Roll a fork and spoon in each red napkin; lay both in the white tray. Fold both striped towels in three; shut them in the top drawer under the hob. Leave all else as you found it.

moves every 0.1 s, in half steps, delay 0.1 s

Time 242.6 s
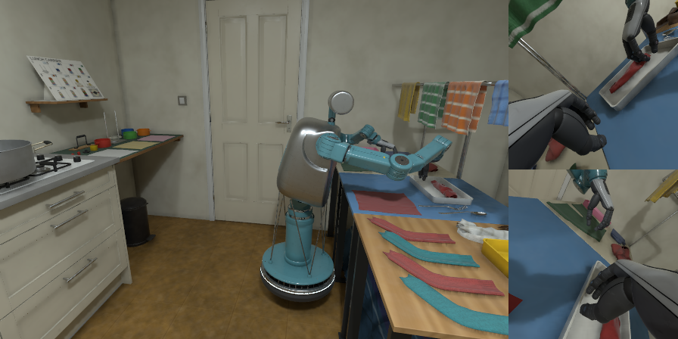C517 R721617592500600500525500597020t515530625i521564625m504564625e658588537 L707610656523597493406524524020t515471624i521436626m504435625e663597733

B502443501
B502442501
B502444500
B501450500
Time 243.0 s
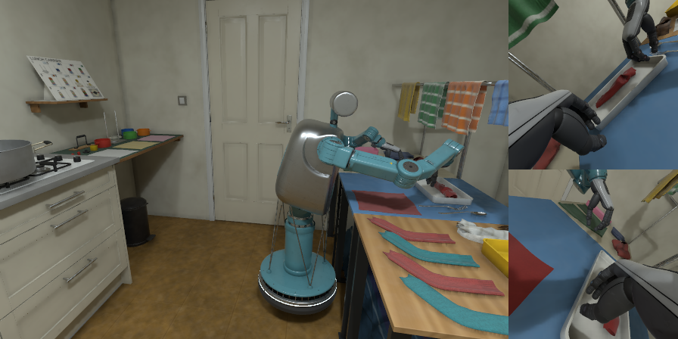C517 R718617568500600500525500597020t515530625i521564625m504564625e654588513 L703610632523597494406524524020t515471624i521436626m504435625e660597709

B501459500
B501471500
B501485500
hold
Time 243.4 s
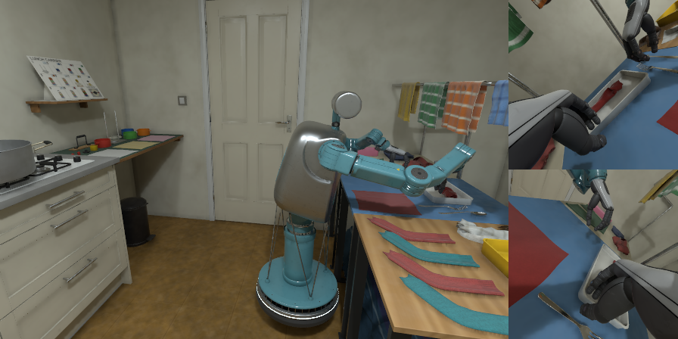C517 R715617549500600500525500597020t515530625i521564625m504564625e651588494 L700610613523597494406524524020t515471624i521436626m504435625e657597690

hold
hold
hold
hold
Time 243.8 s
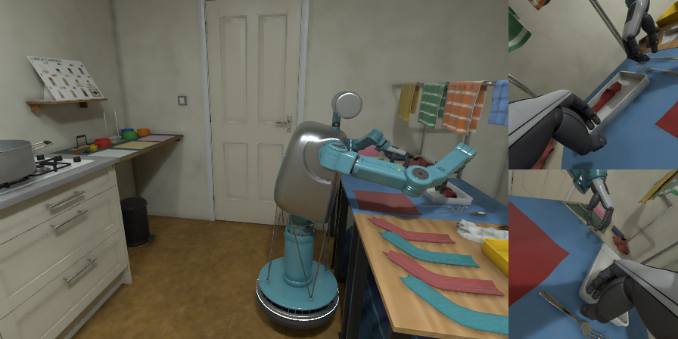C517 R715617548500600500525500597020t515530625i521564625m504564625e651588493 L701610612523597494406524524020t515471624i521436626m504435625e657597689

hold
R504506497
R507514493
R510524490
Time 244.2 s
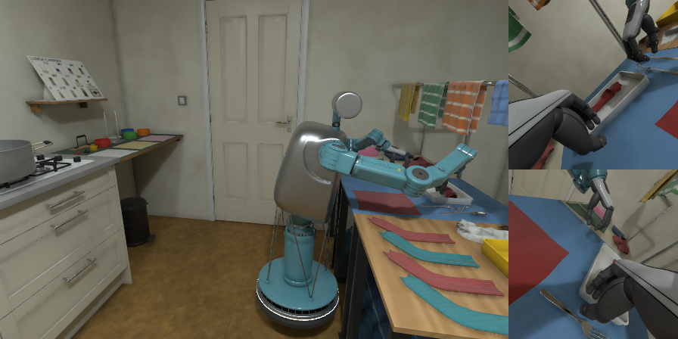C517 R715617548500600500525500597020t515530625i521564625m504564625e651588493 L701610612523597494406524524020t515471624i521436626m504435625e657597689

R512532488
R512536490
R509538492500498500500
R507538495
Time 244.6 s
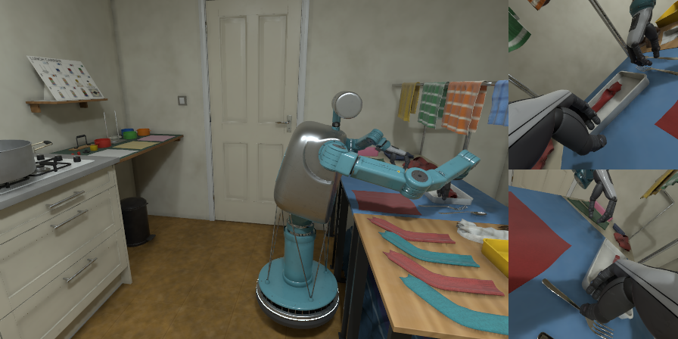C517 R718624546500600500524500597020t515530625i521564625m504564625e651590494 L701610612523597494406524524020t515471624i521436626m504435625e657597689

R506536497
R502530500
R500524500
R500512500
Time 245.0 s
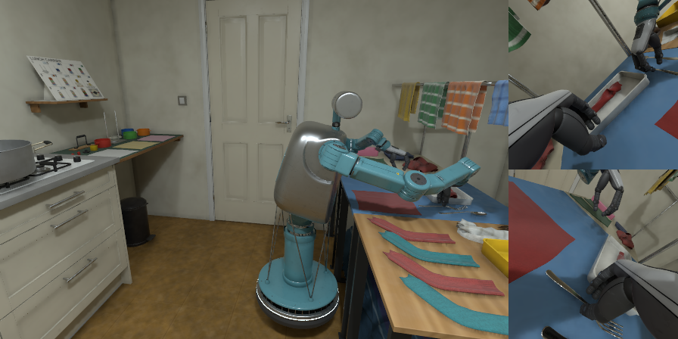C517 R718631545500600500524500597020t515530625i521564625m504564625e651593495 L701610612523597494406524524020t515471624i521436626m504435625e657597689

hold
hold
R500504500
R500506500
R500508500
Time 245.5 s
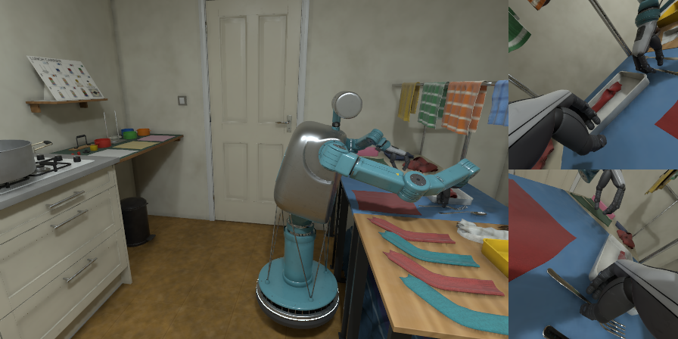C517 R718632545500600500524500597020t515530625i521564625m504564625e651594496 L701610612523597494406524524020t515471624i521436626m504435625e657597689

R500508500
R500510500
R500508500
hold
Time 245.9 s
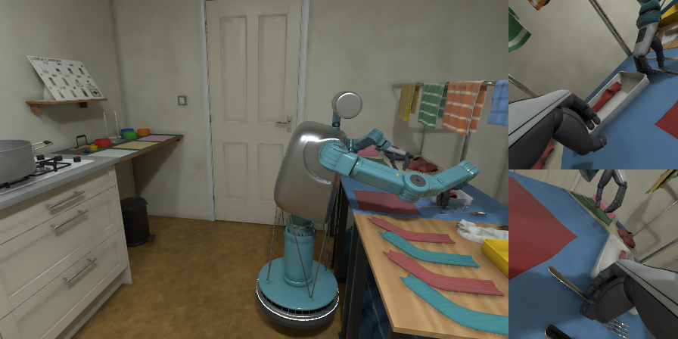C517 R719634545500600500524500597020t515530625i521564625m504564625e650595496 L701610612523597494406524524020t515471624i521436626m504435625e657597689

hold
Rt500504500i500497500m500498501
Rt500506500i500495500m500496501
Rt500506500i500495500m500495500
Rt500506500i500494500m500494500
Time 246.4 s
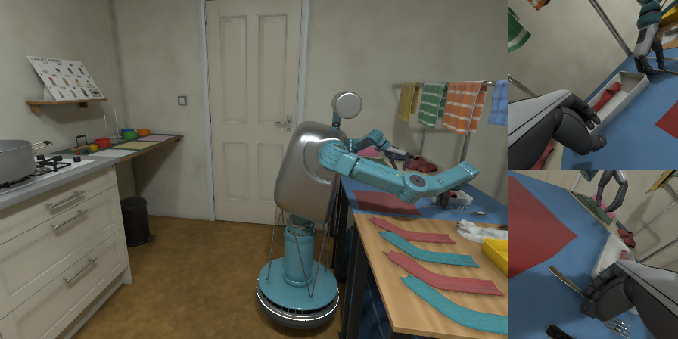C517 R718635545500600500524500597013t515533625i521561626m504562626e650595496 L701610612523597494406524524020t515471624i521436626m504435625e657597689

Rt500506500i500494500m500494500
Rt500506500i500494500m500495500
Rt500501499i500498499m500494499
R500502500t500506498i500496499m500498499
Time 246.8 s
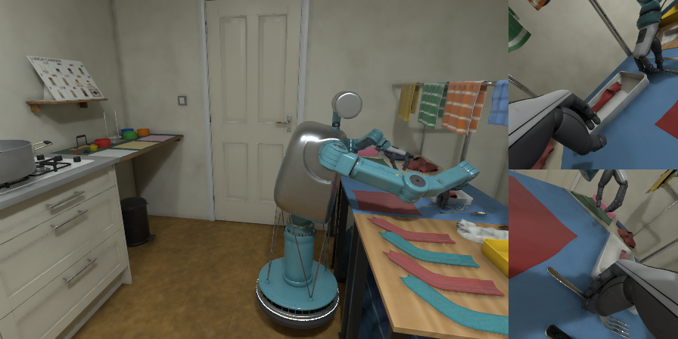C517 R718635545500600500524500597004t515537626i521556626m504556626e650595496 L701610612523597494406524524020t515471624i521436626m504435625e657597689

Rt501512496i499493497m500497498
Rt502519494i499490497m500496498
Rt502520493i499489495m500495497
hold
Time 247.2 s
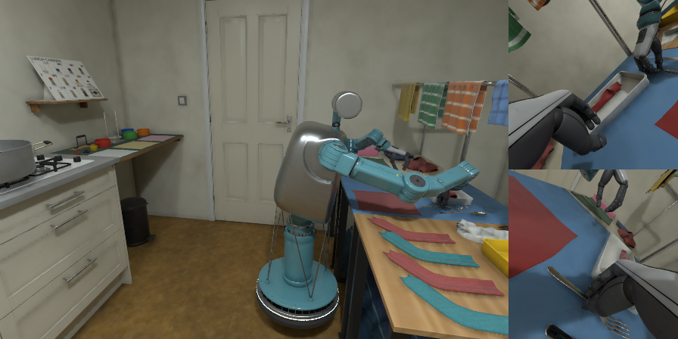C517 R718635545500600500524500597002t515538625i521556626m504556626e650595496 L701610612523597494406524524020t515471624i521436626m504435625e657597689

Rt501518493i499488495
hold
hold
hold
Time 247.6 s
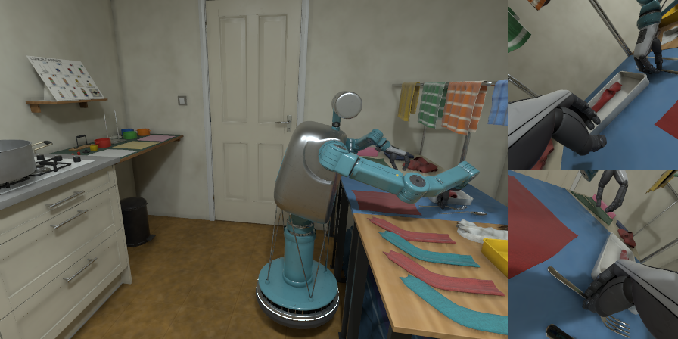C517 R718635545500600500524500597002t515539625i521556626m504556625e650595496 L701610612523597494406524524020t515471624i521436626m504435625e657597689

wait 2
R500490500
R498478500
R498472498
R498472498
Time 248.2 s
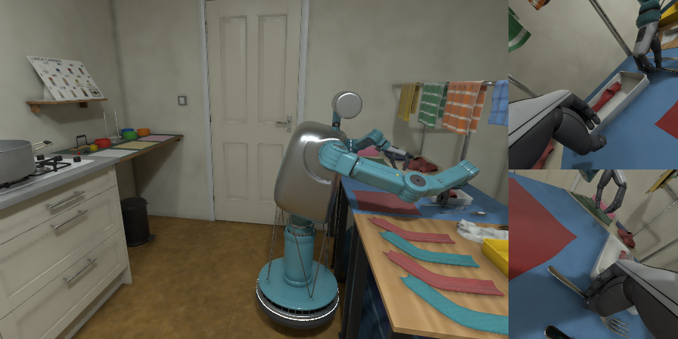C517 R718633545500600500524500597002t515539625i521556626m504556625e651594496 L701610612523597494406524524020t515471624i521436626m504435625e657597689

R498474498
R498474498
R500484498
R500494500
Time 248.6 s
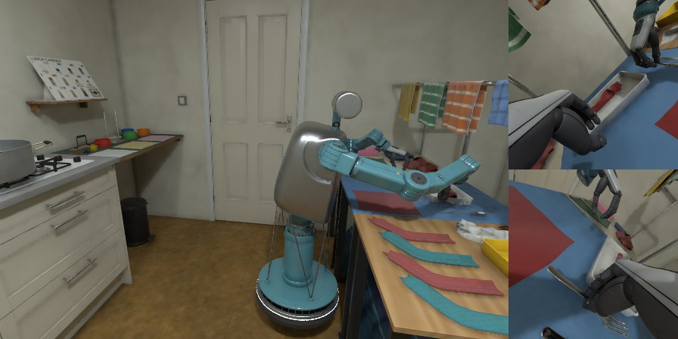C517 R718627545500600500524500597002t515539625i521556626m504556625e651592495 L701610612523597494406524524020t515471624i521436626m504435625e657597689

hold
hold
hold
R492498501500504500500
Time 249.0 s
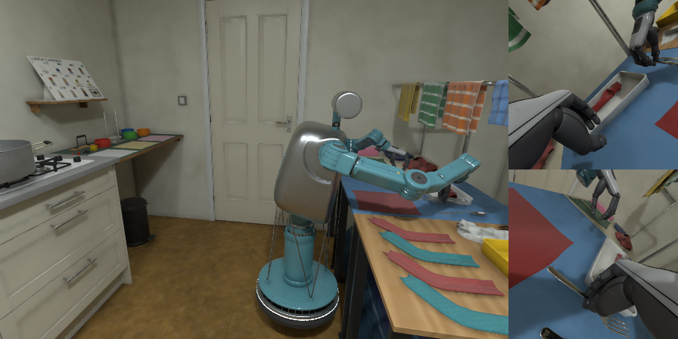C517 R718626545500600500524500597002t515539625i521556626m504556625e651592495 L701610612523597494406524524020t515471624i521436626m504435625e657597689

R484498503500510500500
R474496505500516500500
R467494508500520500500t502517494e478510459
R459494510500522500500
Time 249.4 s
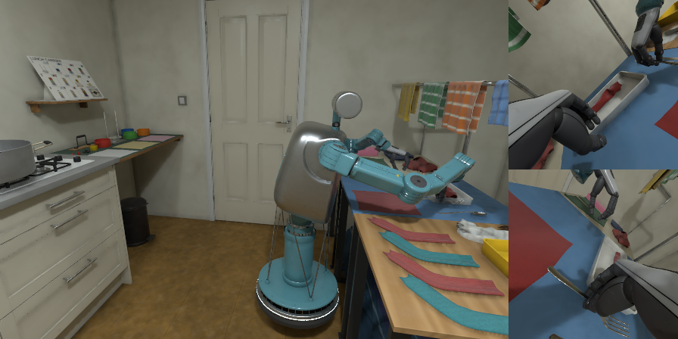C517 R714626546500600500532500595002t515539625i521556626m504556625e649594491 L701610612523597494406524524020t515471624i521436626m504435625e657597689

R457494510500524500500
R457496512502526500500
R461498511502526500500
R463500511502526502500
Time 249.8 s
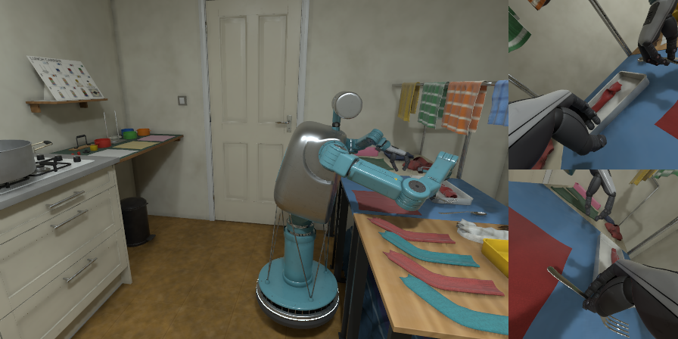C517 R705625548501600500549499587002t515539625i521556626m504556625e643596482 L701610612523597494406524524020t515471624i521436626m504435625e657597689

R466498512502526500500
R466500514502528500500
R466500514502528500500
R468502514502526500500
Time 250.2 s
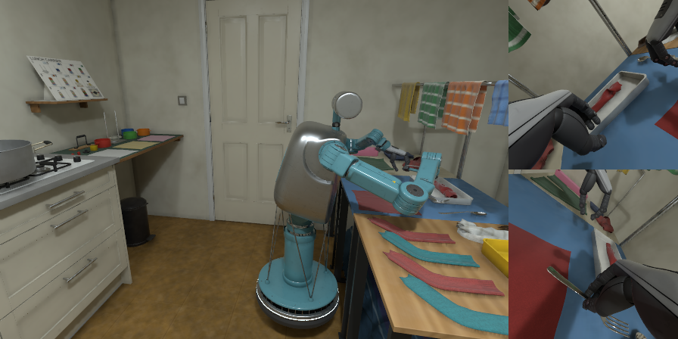C517 R698625551501600501565498576002t515539625i521556626m504556625e639598478 L701610612523597494406524524020t515471624i521436626m504435625e657597689

R470502514502526500500
R470500514502526500500
R472500513502526498500
R472500515500526498500
